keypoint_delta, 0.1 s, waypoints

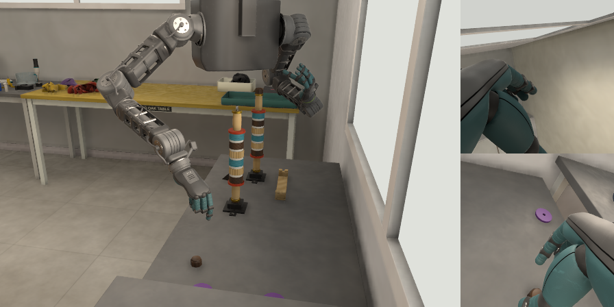R -79 553 1014, 8 99 11, 66 3 -75, 31, tips 15 15 124, 15 78 125, 7 44 74, -10 40 67. L 239 203 1489, -77 -63 -10, -35 29 89, 96, tips 15 12 123, 21 -106 124, 4 -106 125, -13 -107 122. Base. Camera 695, 0 34 94, 100 -1 0

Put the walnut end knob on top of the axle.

R481549463499502482478500479t500500499i500500500m500500500r500500500 L500500500 B500500500
